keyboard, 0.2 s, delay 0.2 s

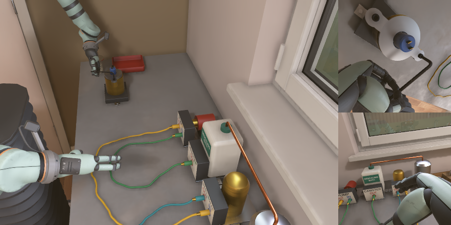R -163 506 455, 21 62 76, 97 -2 -25, 81, tips 13 -10 103, 18 89 104, 3 90 105. L -300 606 1002, 13 5 -99, -4 -100 -6, 0, tips 15 -32 91, 16 -43 93, 6 -38 52. Base. Camera 751, 1 63 78, 100 -1 0

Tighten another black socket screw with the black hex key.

R> w1 L> d1 f1 s8 q6 l1
